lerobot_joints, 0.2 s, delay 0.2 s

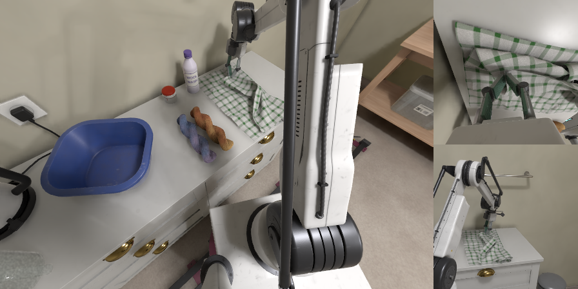R joints 6 44 123 7 98 -138, 751 -41 850, -13 13 -98, -73 -68 0, 3. Torso joints 225. Camera 47 186 1386, 51 -11 -86, -21 -98 0
{"j1.pos": 5.6, "j2.pos": 44.1, "j3.pos": 123.4, "j4.pos": 6.9, "j5.pos": 97.9, "j6.pos": -138.0, "grip.pos": 2, "t1.pos": 225.4}

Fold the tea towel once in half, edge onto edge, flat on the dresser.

{"j1.pos": 3.5, "j2.pos": 43.7, "j3.pos": 118.1, "j4.pos": 12.7, "j5.pos": 99.5, "j6.pos": -126.6, "grip.pos": 1, "t1.pos": 225.4}
